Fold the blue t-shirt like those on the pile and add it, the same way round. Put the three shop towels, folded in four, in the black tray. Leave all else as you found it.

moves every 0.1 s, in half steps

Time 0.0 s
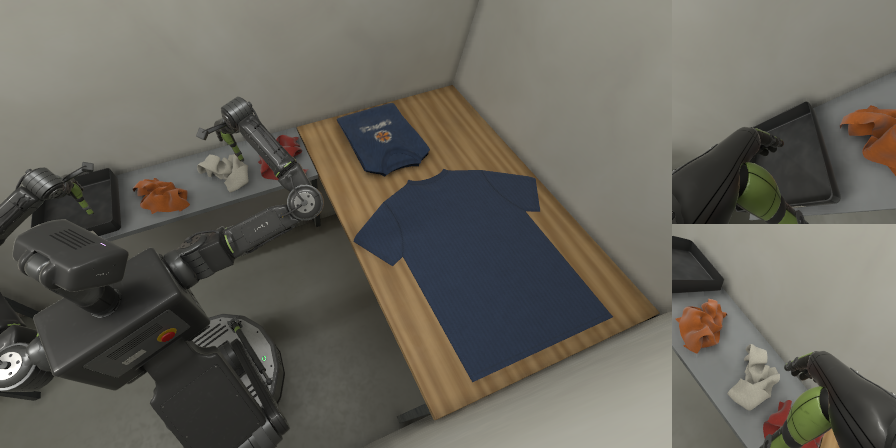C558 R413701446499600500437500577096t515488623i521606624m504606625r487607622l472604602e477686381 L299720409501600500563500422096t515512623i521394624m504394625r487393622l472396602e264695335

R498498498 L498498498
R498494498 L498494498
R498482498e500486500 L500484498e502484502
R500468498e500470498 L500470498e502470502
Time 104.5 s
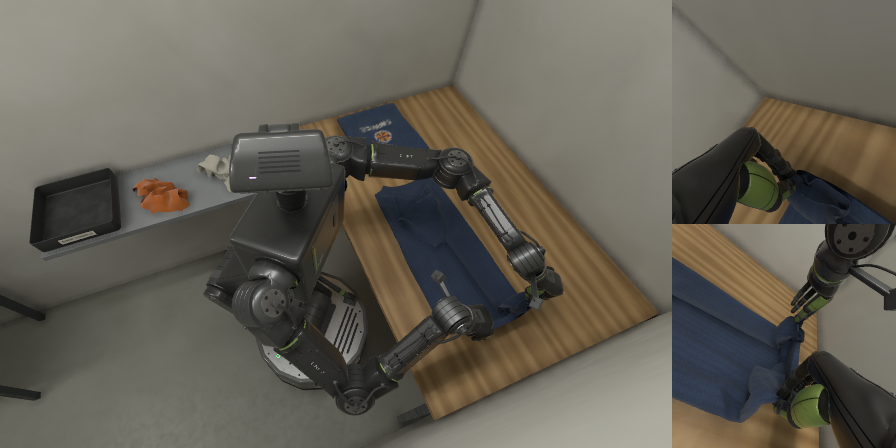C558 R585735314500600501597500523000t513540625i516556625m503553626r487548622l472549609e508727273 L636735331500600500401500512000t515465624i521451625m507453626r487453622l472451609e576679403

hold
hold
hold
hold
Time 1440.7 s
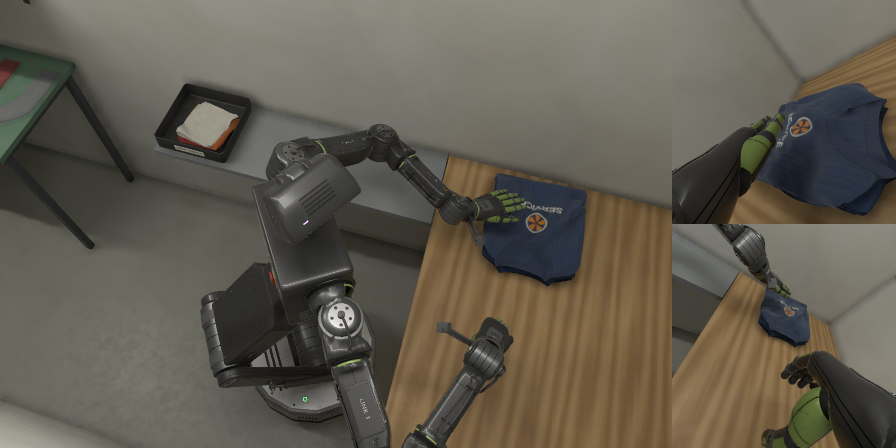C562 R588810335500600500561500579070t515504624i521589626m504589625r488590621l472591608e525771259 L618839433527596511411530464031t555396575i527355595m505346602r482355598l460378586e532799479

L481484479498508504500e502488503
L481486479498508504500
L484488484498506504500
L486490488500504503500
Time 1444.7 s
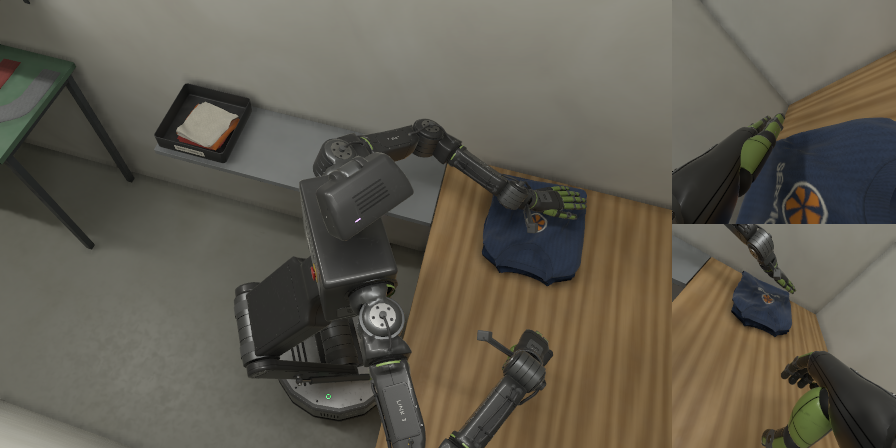C562 R609811328500600500567500574070t515504624i521589626m504589625r488590621l472591608e540771257 L663840439530595505407531482031t555396575i527355595m505346602r482355598l460378586e564796480

L524512530
L523512525502502496500
L522512524501502494500
L521516522
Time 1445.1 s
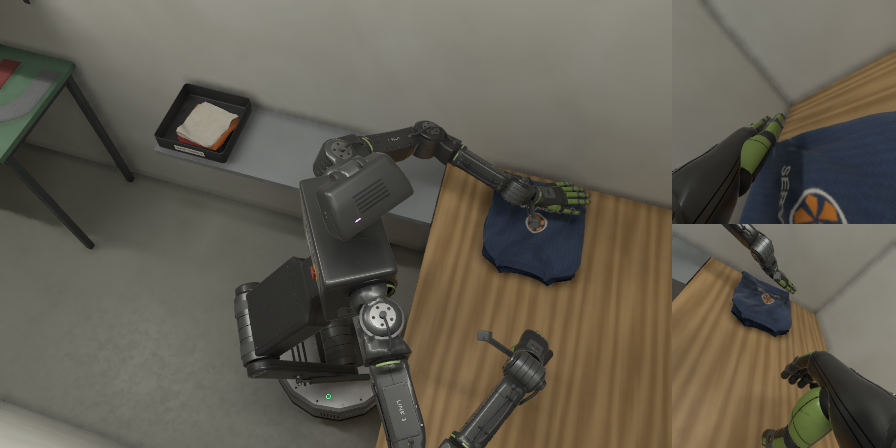C562 R609810328500600500567500574070t515504624i521589626m504589625r488590621l472591608e540771257 L668844445533594506407533483031t555396575i527355595m505346602r482355598l460378586e565797479

L521516522499502496500
L519516521
L517516520500502497500
L516518516502502496500
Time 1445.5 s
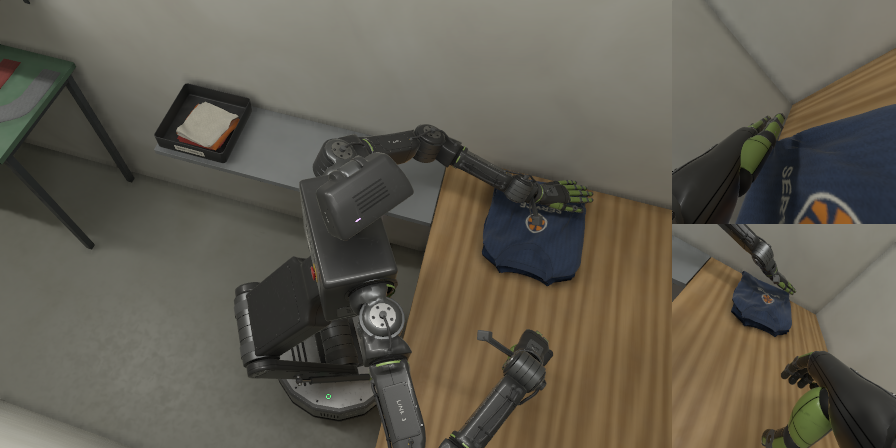C562 R609810328500600500567500574070t515504624i521589626m504589625r488590621l472591608e540771257 L673848449534594506407535485031t555396575i527355595m505346602r482355598l460378586e565798477

L515518514
L515520514499500496500
L514520512499502496500
L513526511
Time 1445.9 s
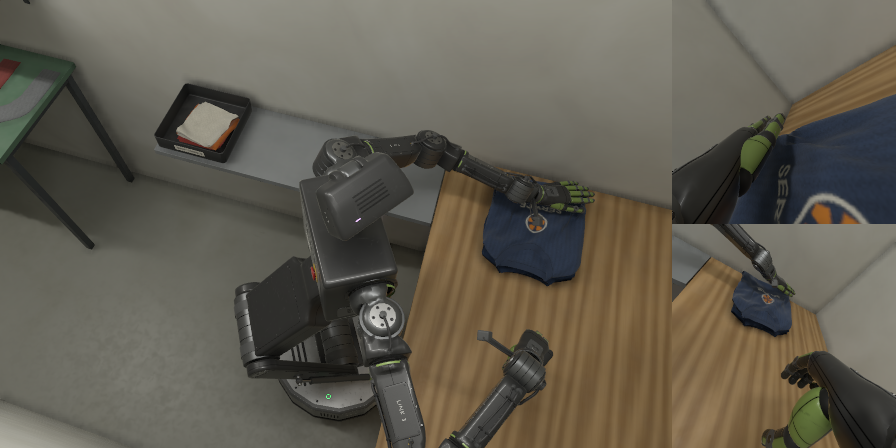C562 R609810328500600500567500574070t515504624i521589626m504589625r488590621l472591608e540771257 L677853451537593505408537486031t555396575i527355595m505346602r482355598l460378586e566800474

L511530509
L507536507
L503538505
L500536503
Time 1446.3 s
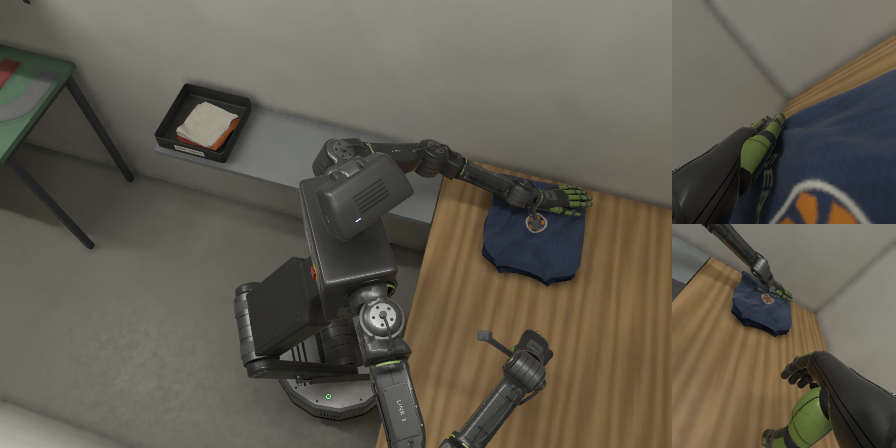C562 R609810328500600500567500574070t515504624i521589626m504589625r488590621l472591608e540771257 L679861452537593505408537486031t555396575i527355595m505346602r482355598l460378586e568803468

L498530501
L497524502
L496518501
Lm500501500
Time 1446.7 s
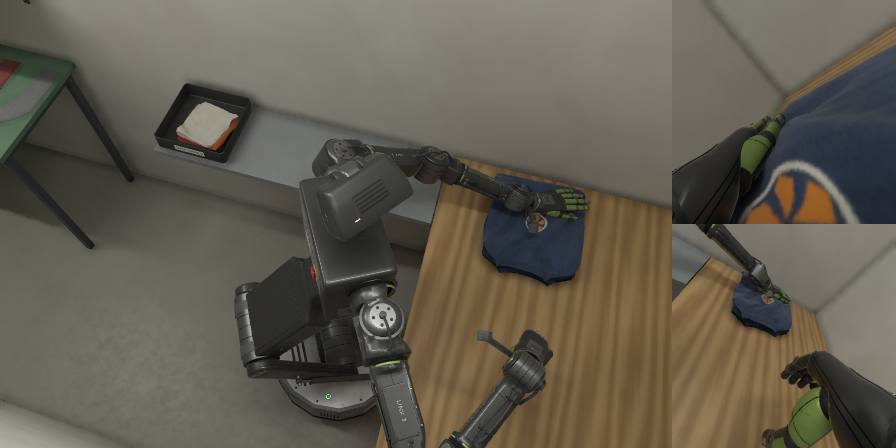C562 R609810328500600500567500574070t515504624i521589626m504589625r488590621l472591608e540771257 L678866452537593505408537486031t555396574i527355595m505346601r482355597l460377585e568806464

L497504502
hold
L498500501
hold
Li500501500
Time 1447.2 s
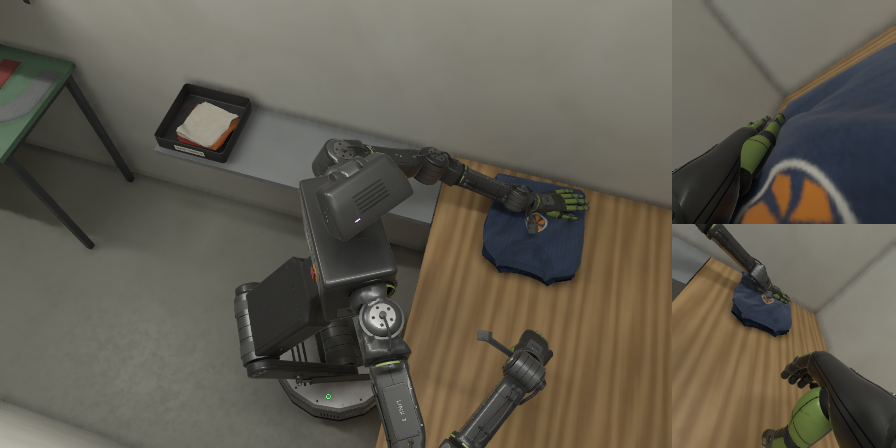C562 R609810328500600500567500574070t515504624i521589626m504589625r488590621l472591608e540771257 L679866452537593505408538486031t555396574i527355595m505347601r482355597l460377585e568806463

hold
Li500502502r500501500
L497500502
L497504502i500501501
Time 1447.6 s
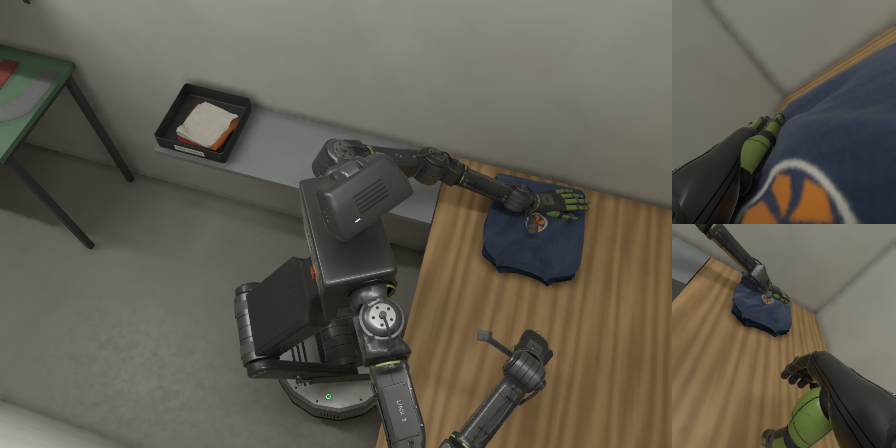C562 R609810328500600500567500574070t515504624i521589626m504589625r488590621l472591608e540771257 L679866452537593505408538486030t555396574i527356596m505347601r482355597l460377585e568806463

L497508502
L498510501t500499500m500500501
L498510501r500501502
L496512501
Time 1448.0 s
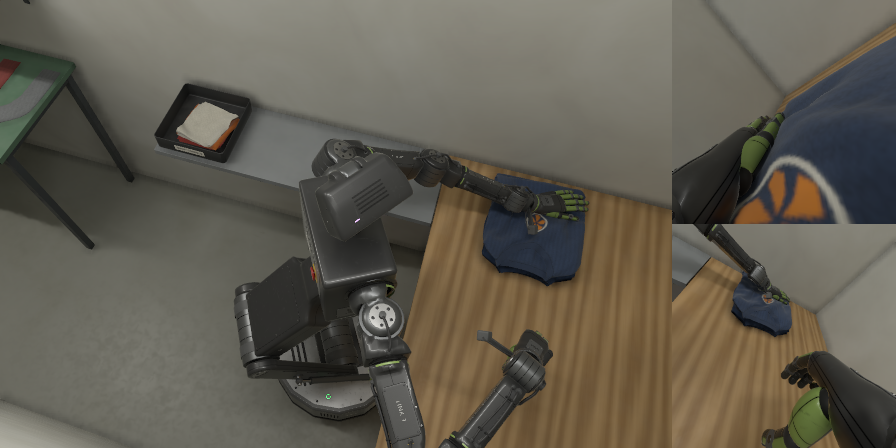C562 R609810328500600500567500574070t515504624i521589626m504589625r488590621l472591608e540771257 L679868452538592505409538486030t556396574i527357596m505346601r482354596l460377585e568807461

L495514503t501501500i500500501l501500500
L495516503t501501501
L496518501t500501501r501503503
L500500503500500500500r500503504l500502502
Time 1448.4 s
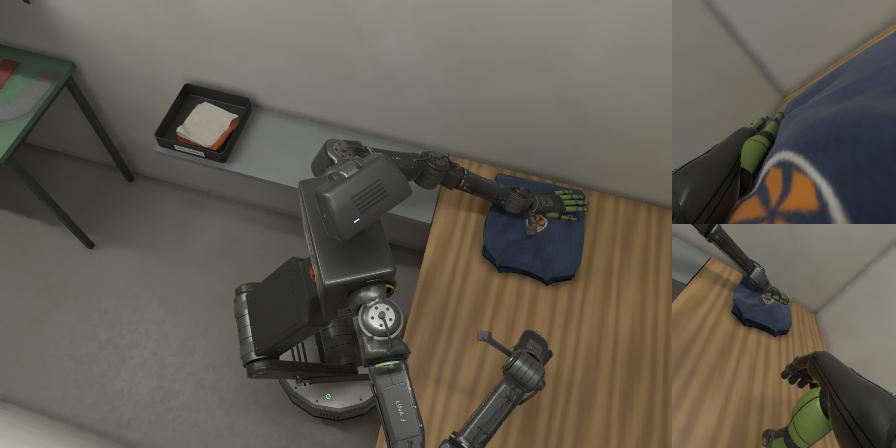C562 R609810328500600500567500574070t515504624i521589626m504589625r488590621l472591608e540771257 L679868452539592506409539486030t556396573i527356596m505346601r482354595l460376584e568807460

L497498502500500503500t500501502m499501502
Lr500503504
Li500501501
Lm500499499
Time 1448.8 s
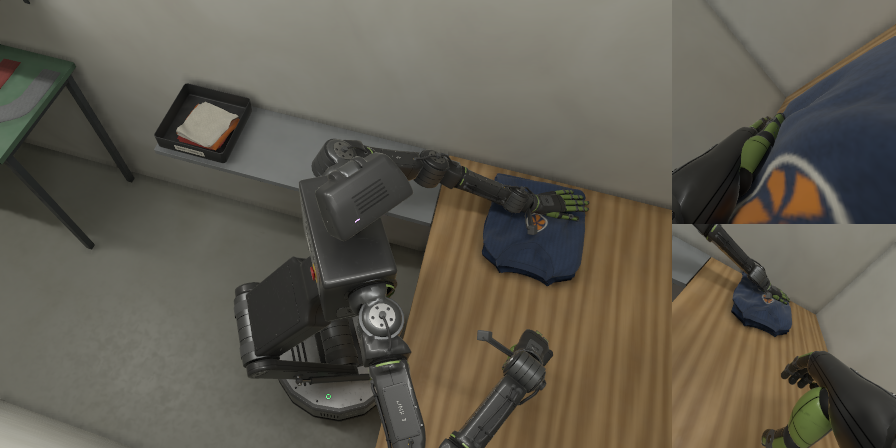C562 R609810328500600500567500574070t515504624i521589626m504589625r488590621l472591608e540771257 L679868452539592506409539486030t556396574i527357597m504346602r482355598l460377585e568807461

Lm500499498
hold
L494500502m500499498
L494492502i499501500m500499498
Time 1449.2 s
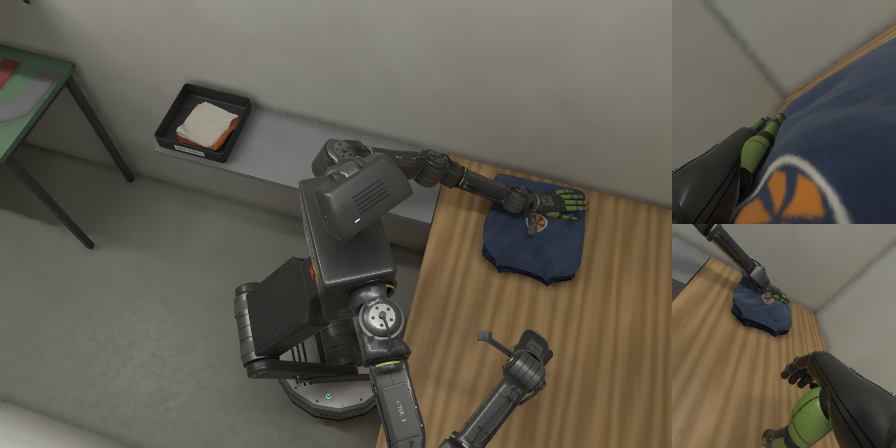C562 R609810328500600500567500574070t515504624i521589626m504589625r488590621l472591608e540771257 L679867452539592506409539486030t556396575i527357597m504347603r482355598l460377585e568807462

L494482502r500502502
L496472501500500503500i500500499m500499497r500502501
L497462500m500498496
L497456500i501499500r500498498l500499500
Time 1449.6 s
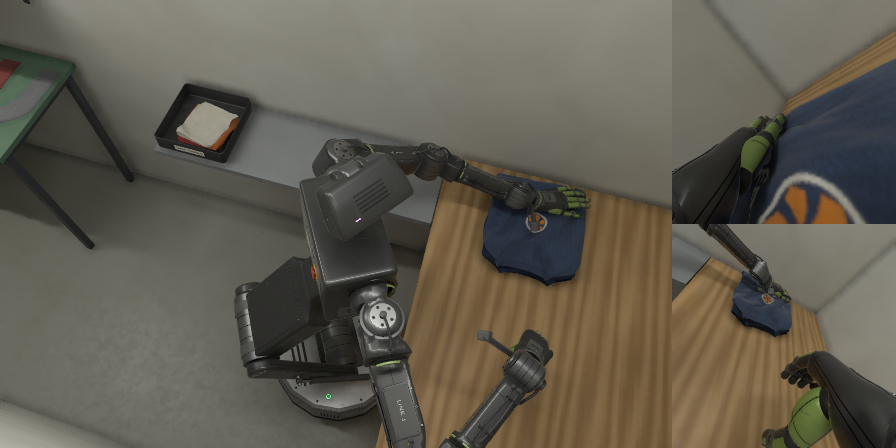C562 R609810328500600500567500574070t515504624i521589626m504589625r488590621l472591608e540771257 L679863452537593506408538486029t556396575i526357597m504348605r483358600l460378586e567805466

L497454495t500500499m500497497
L494458487r500498498
L492470479l500499499
L491484474500502500500m500499498
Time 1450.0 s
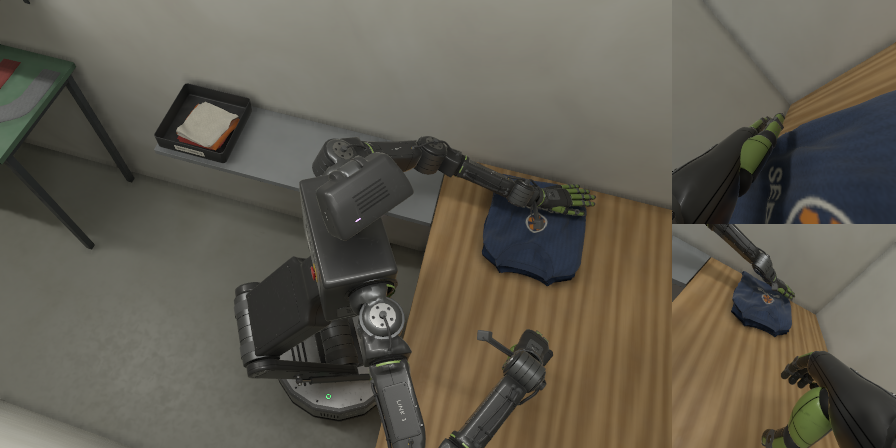C562 R609810328500600500567500574070t515504624i521589626m504589625r488590621l472591608e540771257 L678854449537593506408538486030t556396574i527357597m504346602r483355597l460376585e567803470

L491494467500504503500m500500499
L488498459500504503500m500501500
L489498454500504500500e504500488
L486500453500504500500m500500501e505500487
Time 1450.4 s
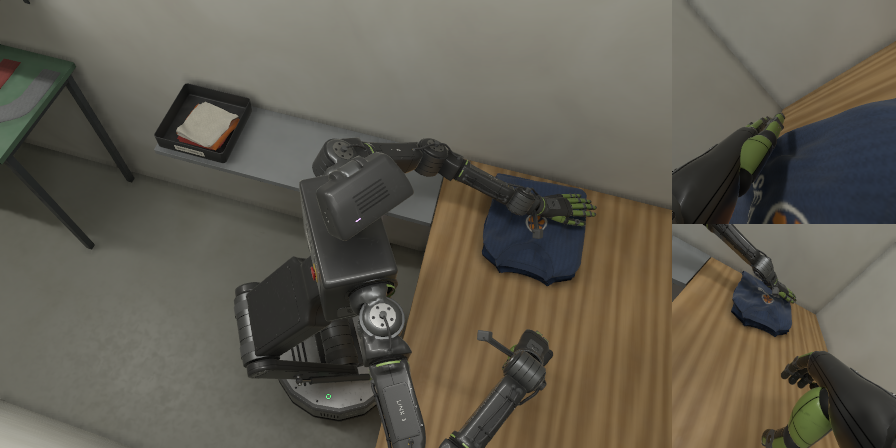C562 R609810328500600500567500574070t515504624i521589626m504589625r488590621l472591608e540771257 L676854441536593505408537489030t556396574i527357597m504347601r483355597l460376584e567803468

L488498455500504500500
L487500458498504501500
L489504464498504501500
L490510473
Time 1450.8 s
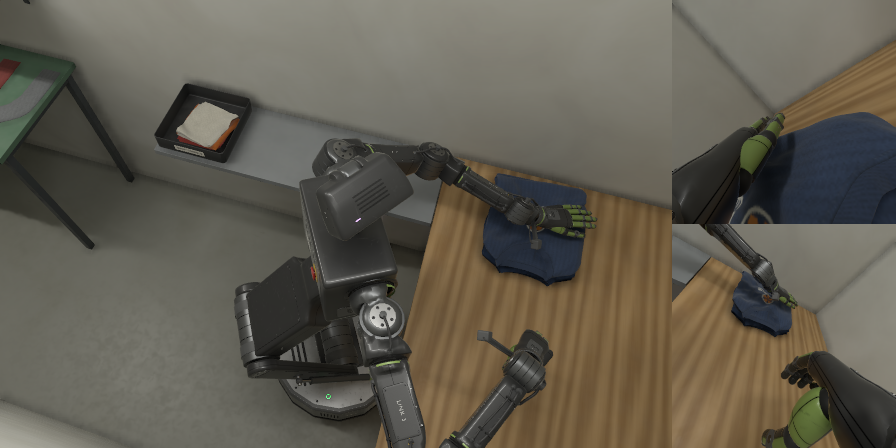C562 R609810328500600500567500574070t515504624i521589626m504589625r488590621l472591608e540771257 L674855431536593503407536492030t556396574i527357597m504346602r483355597l460376584e568804466

L492522481m500500499
L492534489
L495538496m500500499
L497536500
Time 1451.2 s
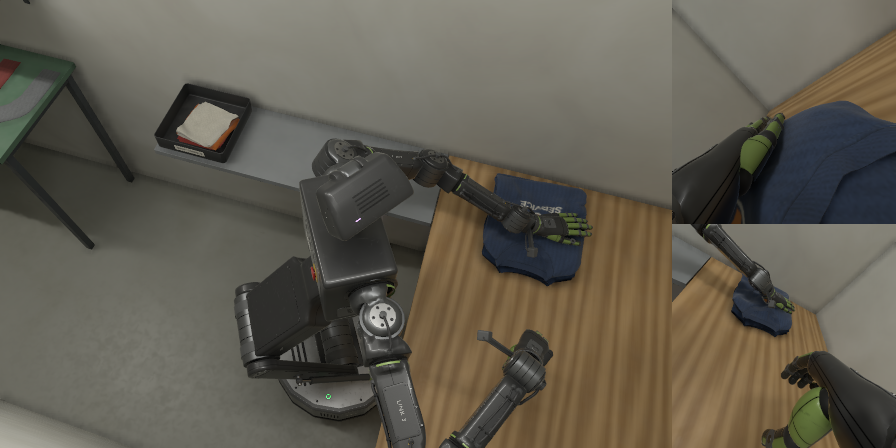C562 R609810328500600500567500574070t515504624i521589626m504589625r488590621l472591608e540771257 L673863428536593503407536492030t556396574i527357597m504347601r483355597l460376584e567807462

L498528501
L497520502m500500501
L496512501
hold
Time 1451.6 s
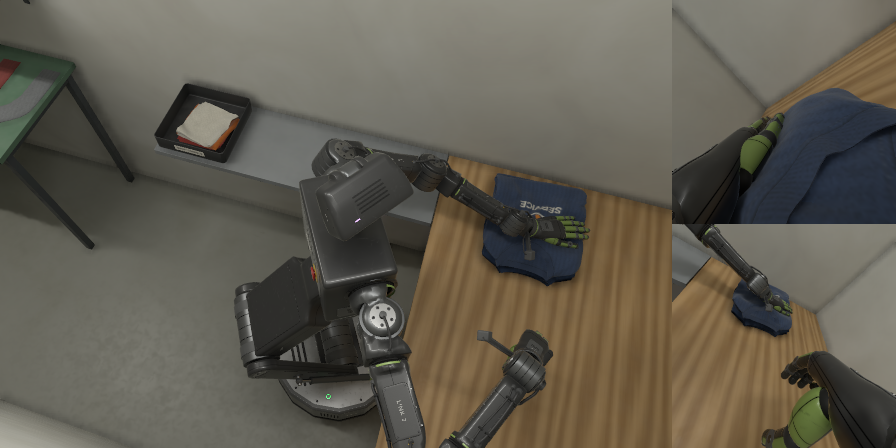C562 R609810328500600500567500574070t515504624i521589626m504589625r488590621l472591608e540771257 L673866428536593503407536491030t556396574i527357597m504346602r483355597l460376584e567810460

L498502501
Lt500500501r499501501
Ll499500500
Lr499501501
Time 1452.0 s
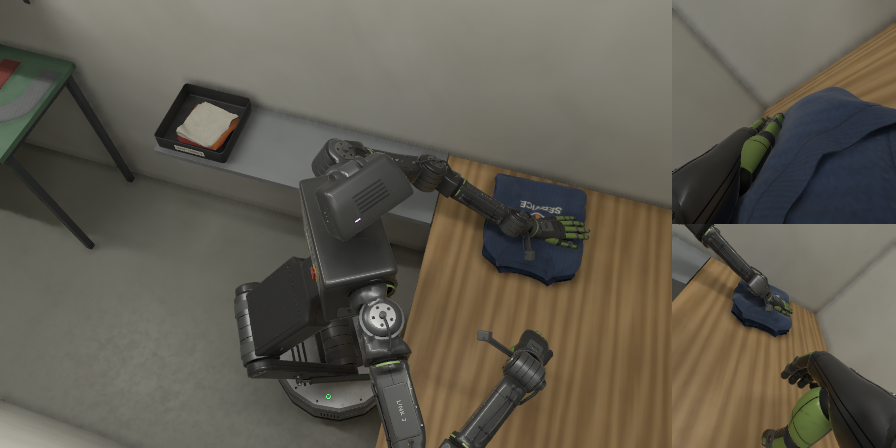C562 R609810328500600500567500574070t515504624i521589626m504589625r488590621l472591608e540771257 L673867428536593503407536492030t555396574i527357597m504347602r482355597l459376584e567810459

Lr500501501
L497502502l500501500
L497506502
L497510502l501503501
L498510501
